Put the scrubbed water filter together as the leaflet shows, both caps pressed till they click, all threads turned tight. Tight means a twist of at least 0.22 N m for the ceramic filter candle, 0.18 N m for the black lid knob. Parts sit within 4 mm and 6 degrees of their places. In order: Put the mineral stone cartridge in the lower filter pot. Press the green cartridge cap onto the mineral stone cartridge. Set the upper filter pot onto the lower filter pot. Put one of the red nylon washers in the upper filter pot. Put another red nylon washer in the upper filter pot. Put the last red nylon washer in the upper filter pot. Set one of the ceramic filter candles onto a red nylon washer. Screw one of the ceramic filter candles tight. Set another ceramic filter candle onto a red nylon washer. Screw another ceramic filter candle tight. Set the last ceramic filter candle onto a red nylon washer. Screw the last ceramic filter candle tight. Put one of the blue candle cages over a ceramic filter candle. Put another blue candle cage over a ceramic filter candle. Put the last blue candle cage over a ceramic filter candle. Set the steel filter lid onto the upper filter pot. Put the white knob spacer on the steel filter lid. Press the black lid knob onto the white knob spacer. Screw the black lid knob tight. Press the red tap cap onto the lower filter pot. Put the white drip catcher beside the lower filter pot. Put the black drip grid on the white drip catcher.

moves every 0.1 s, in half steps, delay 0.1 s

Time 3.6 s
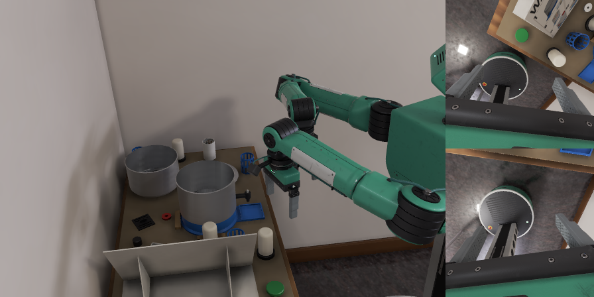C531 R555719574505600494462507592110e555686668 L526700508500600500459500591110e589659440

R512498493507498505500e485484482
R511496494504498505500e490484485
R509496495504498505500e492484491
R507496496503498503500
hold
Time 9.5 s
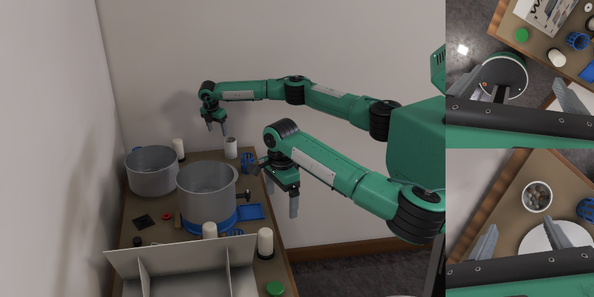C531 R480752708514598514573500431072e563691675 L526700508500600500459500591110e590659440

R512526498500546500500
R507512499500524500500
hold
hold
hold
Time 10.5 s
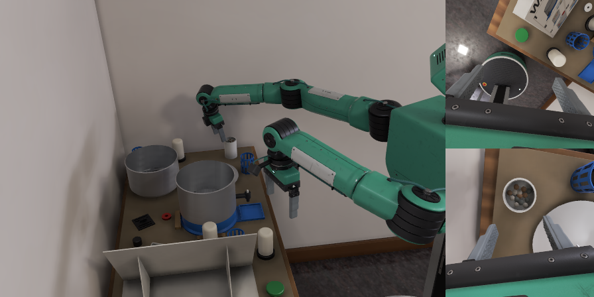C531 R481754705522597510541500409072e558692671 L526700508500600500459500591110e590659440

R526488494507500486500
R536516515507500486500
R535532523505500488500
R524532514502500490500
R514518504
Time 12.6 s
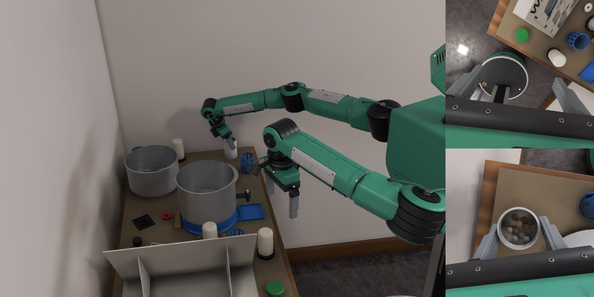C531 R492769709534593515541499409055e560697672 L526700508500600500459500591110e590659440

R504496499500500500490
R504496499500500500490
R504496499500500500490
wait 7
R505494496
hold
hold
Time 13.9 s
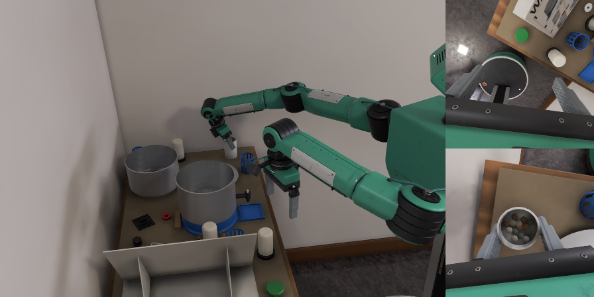C531 R492769709534593515541499409055e561696673 L526700508500600500459500591110e590659440

hold
R502474496e496488495
R500450487
R495428457
R490418425500502500500
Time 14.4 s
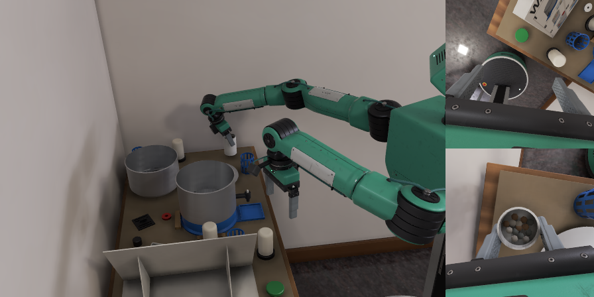C531 R492763707534593515541499409055e562694674 L526700508500600500459500591110e590659440

R483418405
R477424394
R476430390499502498500
R478430389
R478428389500504500500
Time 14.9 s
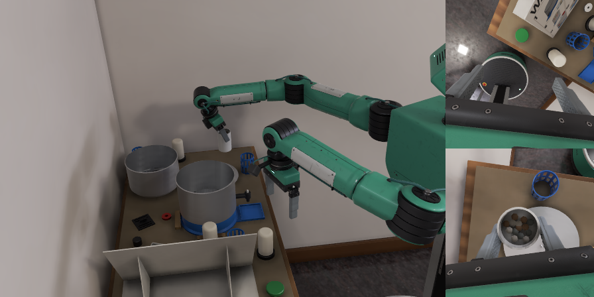C531 R485741678534593514540500408055e561689673 L526700508500600500459500591110e590659440

R477424391e458480462
R476424393e455458455
R476426393499502498500e454442450
R477426391e454434445
R478430389500502500500e453432437
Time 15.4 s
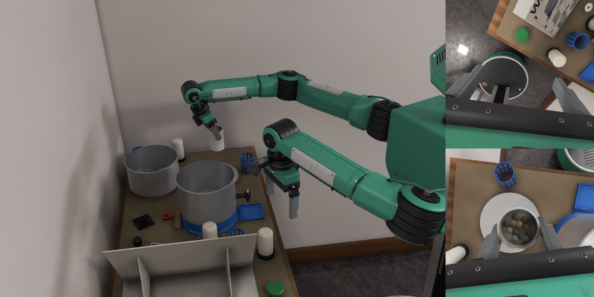C531 R478722650535593514538499408055e551677663 L526700508500600500459500591110e590659440

R477442384501504502500e454446432
R476458380e453464427
R477486376500502500500e455472423
R480512376e456482422
R484542386500502500500e457504426
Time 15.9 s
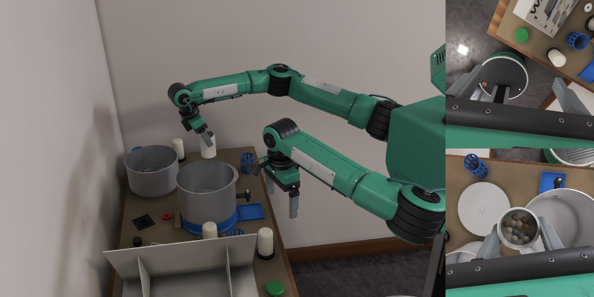C531 R472715618535593513536500407055e540667645 L526700508500600500459500591110e589659440

R488570404e463522437
R492596428498502501500e469538453
R496604451498502501500e476544465
R501588476e484540477
R502560490e489528483
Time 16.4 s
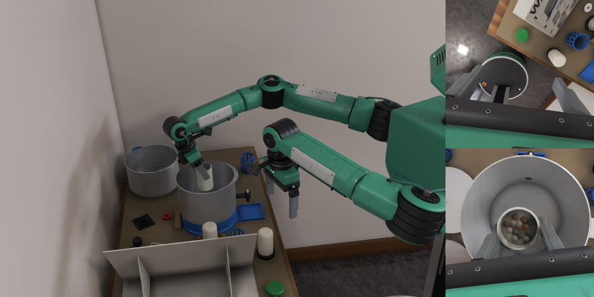C531 R469739600535593513534500406055e533674635 L526700508500600500459500591110e589659440

R504530499
hold
R504496499
hold
R503498497
R504510499
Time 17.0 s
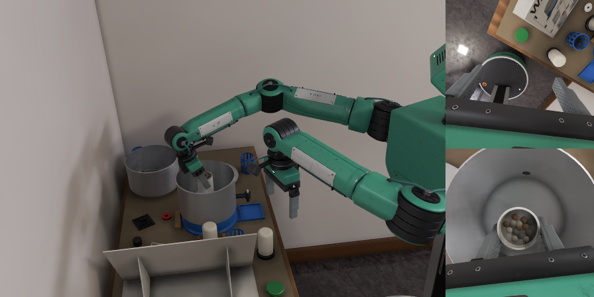C531 R469743600535593512534500406055e533676635 L526700508500600500459500591110e590659440

R506524501
R506534501
R506540501
R504534499
R504526499
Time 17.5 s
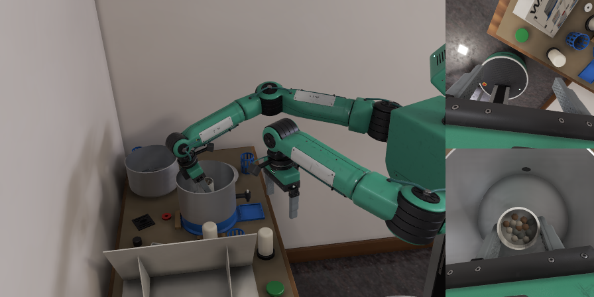C531 R470752600535593512534500406055e533680635 L526700508500600500459500591110e589659440

hold
R503500500
R503498500
hold
hold
hold
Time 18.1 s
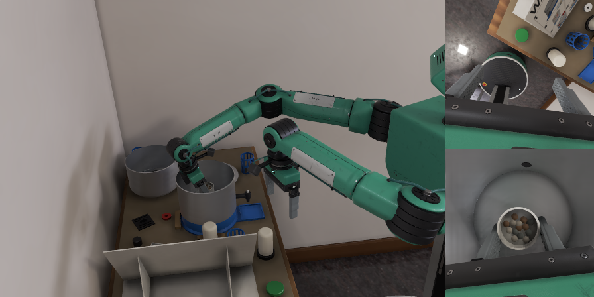C531 R470754600535593512534500406055e532681634 L526700508500600500459500591110e589659440

R504498499500500500511
hold
hold
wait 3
R502476499 L524498488
R502452499 L549498475
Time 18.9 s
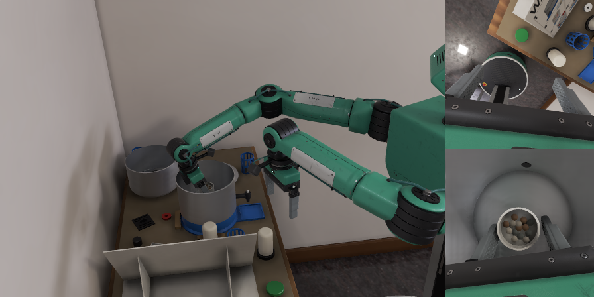C531 R470754600535593512534499406066e532680635 L526700508500600500459500591110e590659439

R506436498501496502500 L582496455
R509430495501488502500 L606496443
R514422483498474501500 L618498436
R524418467497458503506 L623498435
R544428443498444504500e506458498 L623498435500500500500
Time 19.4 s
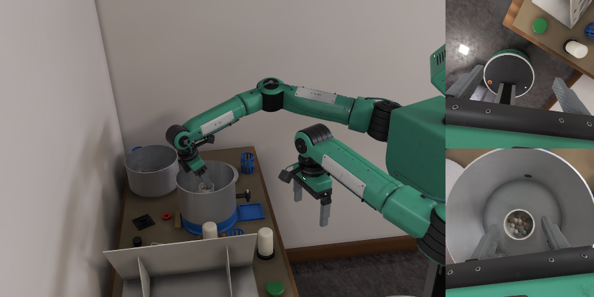C531 R471737598532593516547499412066e534672637 L551700495499600500459500591110e606660416

R559446420498434504500e504462492 L621498436
R570468406497426503500e498474486 L621498436
R573488400496422501500e496486483 L615498438
R573504400494420502500e492488475 L591498453
R574512402494418502500 L563498469
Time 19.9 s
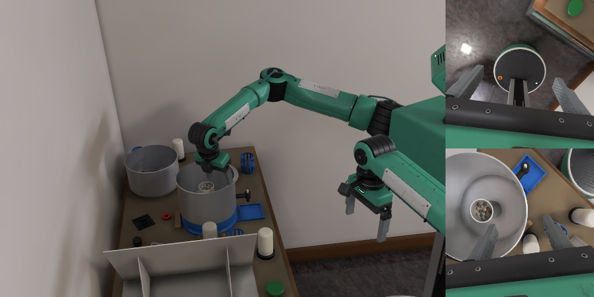C531 R486727578515595528588500452072e535666636 L579700480498600500459499591110e625661400

R579516404493416501500 L533498483
R580522405493416498500
R582526408493418498500
R582530408493418498500e484502456 L501498502
R578540406495420497500e481506443
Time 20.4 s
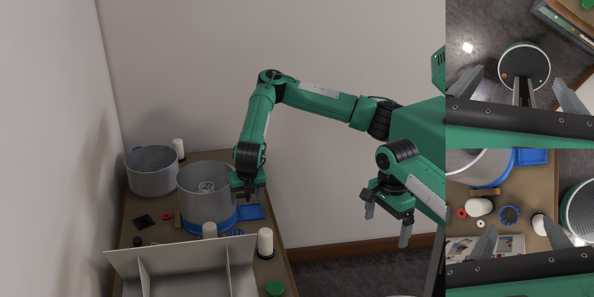C531 R508733550491596525594500535072e532665626 L587700475499600500459500591110e632662396

R569550404496424495500e478516433
R553562398495426494500e476530424
R538568398495432494500e478536417
R525572404496440495500e482538419
R515570412497452497500
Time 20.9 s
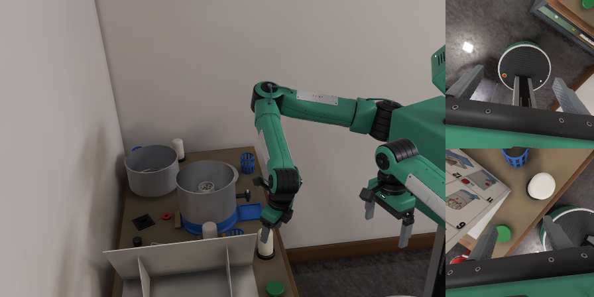C531 R523749524482598512550499586072e526671605 L587700475499600500459500591110e632662396

R509572420497474500500
R504574429497492500500
R499566452
R494552474
R494528492
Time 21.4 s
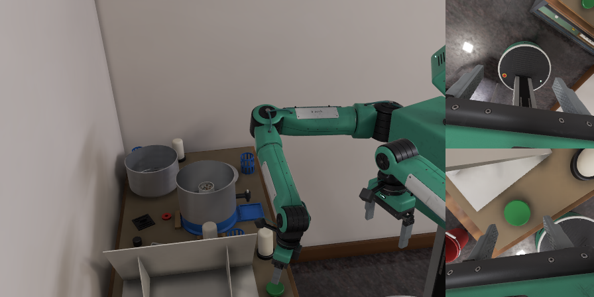C531 R525767506482598507534499594072e525682589 L587700475499600500459500591110e632662396

hold
hold
R501498502
hold
hold
R500500503
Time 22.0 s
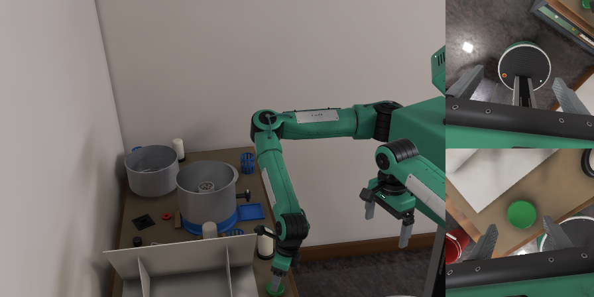C531 R524770505482598507535500594072e525683589 L587700475499600500459500591110e632662396

R498500504 L503498503
hold
hold
hold
R501522504
R499544508
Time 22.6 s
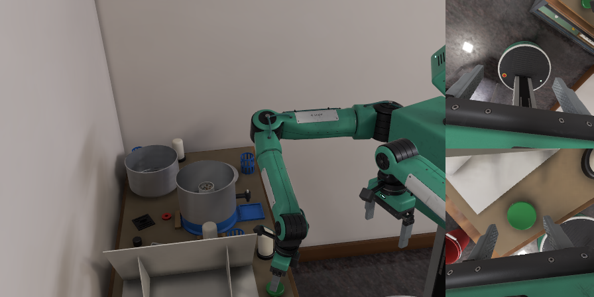C531 R524770505481598507535500594072e525684589 L587700475499600500459500591110e632662396

R495552509 L501498502
R494542508
R498524504
hold
hold
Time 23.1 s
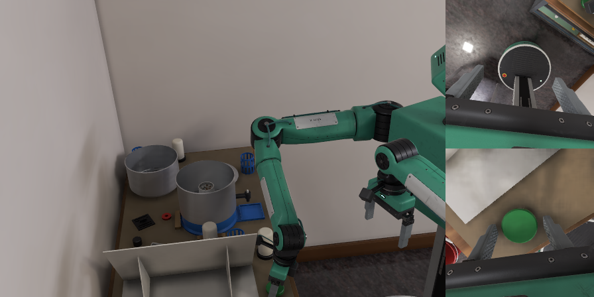C531 R523781507482598507535500594072e525690589 L587700475499600500459500591110e632662396

R501498502500500500460
R501500502500500500460
R501500502500500500460
R501498502500500500490
R501498502500500500490
R501498502500500500490
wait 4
R504480505
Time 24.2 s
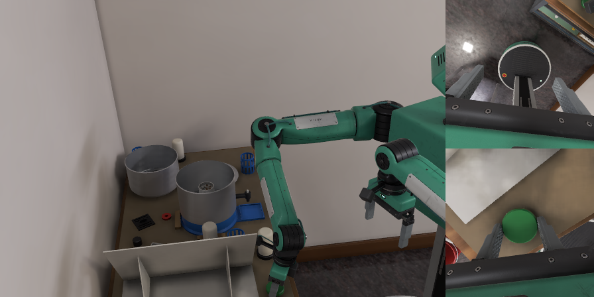C531 R523781507482598507535500594054e525690589 L587700475499600500459500591110e632662396

R507456515
R511428538500502500500
R511410561e501444564
R504402580500504500500e506438583
R494402590500504500500e514442595
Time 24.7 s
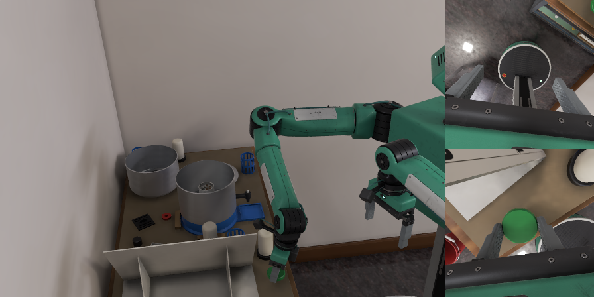C531 R524767514481598507536500593054e525681598 L587700475499600500459500591110e632662396

R480406595500504500500
R465410596502504499500
R453420596502504499500
R440428597503504500500
R431434599501506502500e536484584
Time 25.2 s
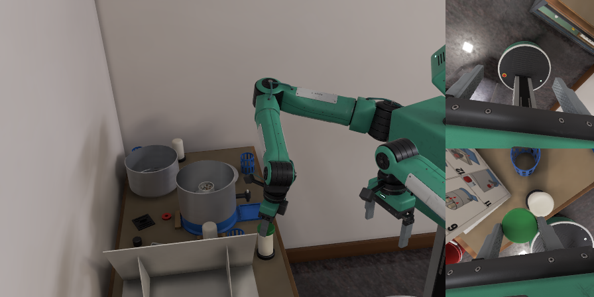C531 R517744538481598507539501592054e531669626 L587700475499600500459500591110e632662396

R427440597e537490579
R424450597500504500500e534498566
R420458598e530502555
R418466599
R420476600
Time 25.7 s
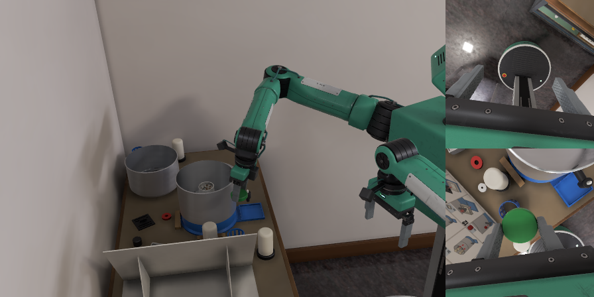C531 R494728567482598508542501591054e542668649 L587700475499600500459500591110e632662396

R419492603
R422506604
R430528600e515516524
R440546591
R461552563
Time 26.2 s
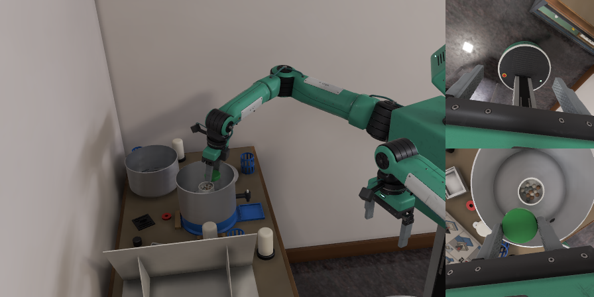C531 R473731594482598508542501591054e548673658 L587700476499600500459500591110e632662396

R483546532
R496528511
hold
hold
hold
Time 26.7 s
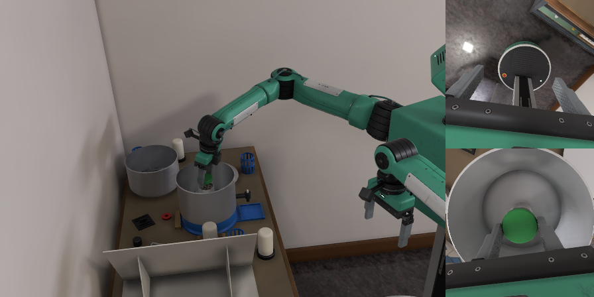C531 R469739600481598508542501591054e548676659 L587700476499600500459500591110e632662396

hold
hold
R503496497
R503496495
hold
hold
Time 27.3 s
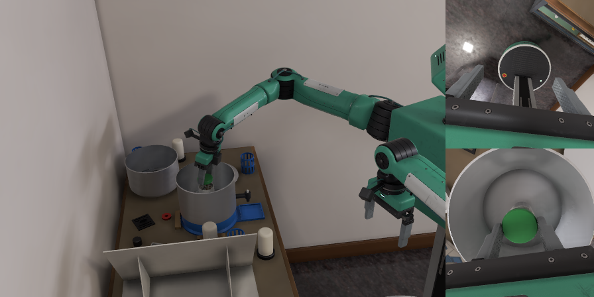C531 R469739600481598508542501591054e548676659 L587700476499600500459500591110e632662396

hold
R503512500
R504526502
R503530500
R503528500
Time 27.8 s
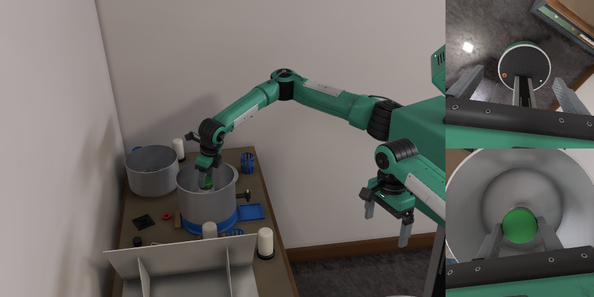C531 R469743600481598508542501591054e548677659 L587700476499600500459500591110e632662396

R503526500
R503522497
R503522500
hold
hold
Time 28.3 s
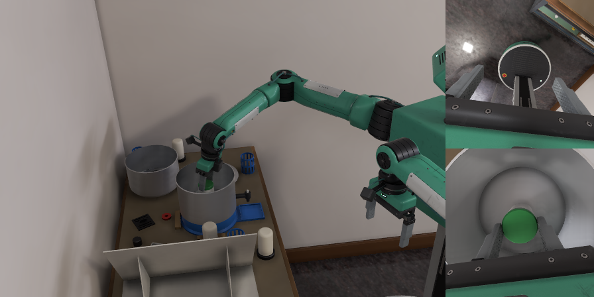C531 R469746600480598509542501591054e547678659 L587700475499600500459500591110e632662396

hold
R503514500
R503506500
R503498500
R504492499
R504490499
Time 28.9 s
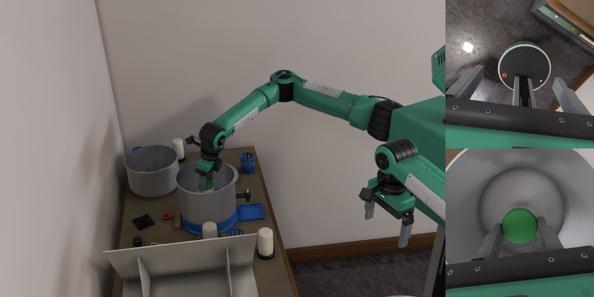C531 R469746600481598509542500591054e547678659 L587700475499600500459500591110e632662396

hold
hold
hold
R502500499
R502502499500500500512
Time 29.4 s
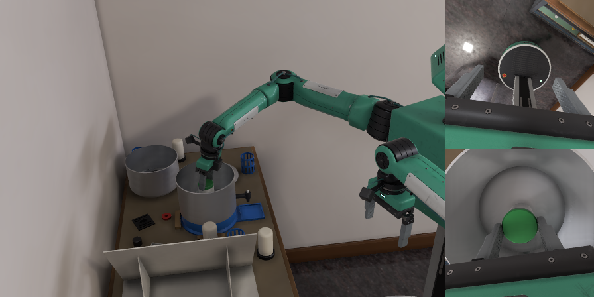C531 R469745600481598508542501591054e547678659 L587700476499600500459500591110e632662396

hold
hold
R504498499
hold
hold
hold
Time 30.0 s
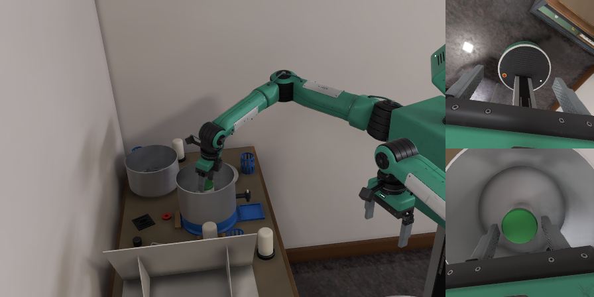C531 R469745600481598508542501591066e547678659 L587700476499600500459500591110e632662396

R503482500
R502464496e496484493
R494448484499498496500
R486440470496496493460
R471440449494496489500
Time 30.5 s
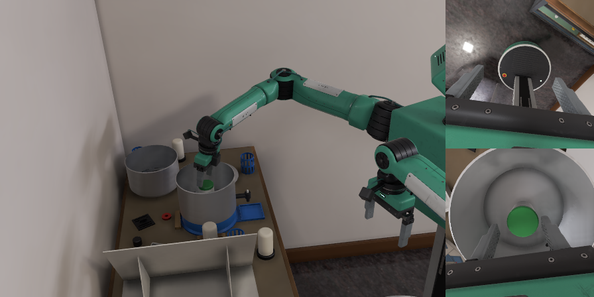C531 R468738598483598507541500591066e547675658 L587700476499600500459500591110e632662396

R462444435495496488500
R465456438497496490500
R477470457498498494500
R491484479497498497500
R499492496
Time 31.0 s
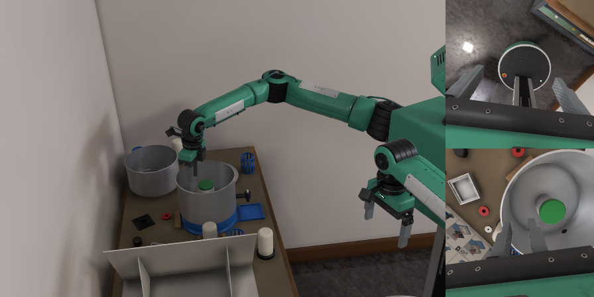C531 R460727585492600503539500592026e537671642 L587700475499600500459500591110e632662396

hold
hold
hold
B501494500
B503484500
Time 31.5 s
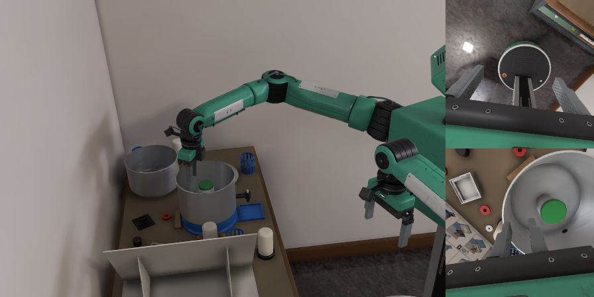C531 R459727585492600503538500592026e537671643 L586700476499600500459499591110e631662396

L501498504 B506473500
L498498510500500500500 B508463500
B510454500
B511446500
B512440500
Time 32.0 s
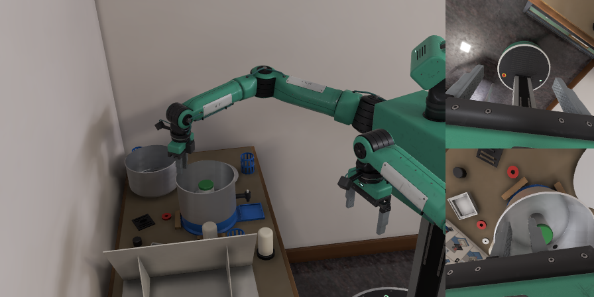C531 R448727600492600503538501592026e528671655 L576700491499600501459499591110e623663409

B513436501
B513434500
B513433500
B513435500
B513440500
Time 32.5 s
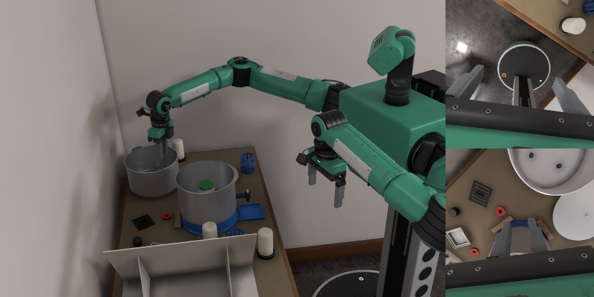C531 R428727629492600503538501592026e508671683 L555700520499600500459499591110e603662437

B511446500
B509454500
B507463500
B506473500
B504484500
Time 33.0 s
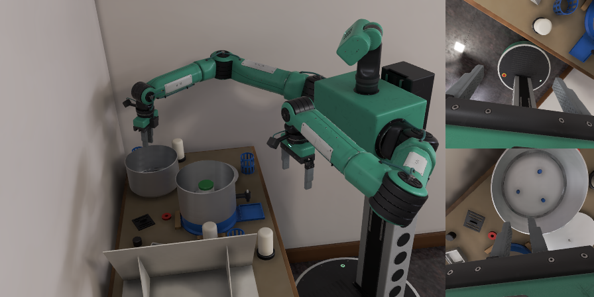C531 R412727650492600502538501592026e490671707 L539700541499600500459499591110e585663461

hold
hold
hold
hold
hold
